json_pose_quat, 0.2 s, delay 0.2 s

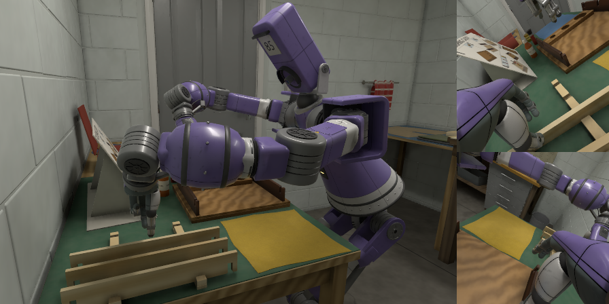R 476 14 161, -14 -2 -99, -17 98 0, 96, tips 15 -12 123, 24 105 124, 6 106 125, -10 40 66. L 616 287 87, 0 1 -100, -17 98 1, 28, tips 15 -25 124, 23 -68 125, 6 -68 125, -10 -40 66. Base. Camera 559 883 395, -19 -95 -23, -98 20 1
{"right": {"position": [0.476, 0.014, 0.161], "rotation": [0.069, 0.087, -0.994, 0.006], "gripper": 0.096, "thumb": [0.015, -0.012, 0.123], "index": [0.024, 0.105, 0.124], "middle": [0.006, 0.106, 0.125], "ring": [-0.010, 0.040, 0.066]}, "left": {"position": [0.616, 0.287, 0.087], "rotation": [0.000, 0.087, -0.996, -0.004], "gripper": 0.028, "thumb": [0.015, -0.025, 0.124], "index": [0.023, -0.068, 0.125], "middle": [0.006, -0.068, 0.125], "ring": [-0.010, -0.040, 0.066]}, "base": [0.000, 0.000, 0.000]}

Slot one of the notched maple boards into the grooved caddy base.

{"left": {"position": [0.616, 0.287, 0.067], "gripper": 0.015, "thumb": [0.015, -0.032, 0.124], "index": [0.023, -0.061, 0.126], "middle": [0.006, -0.061, 0.125]}}
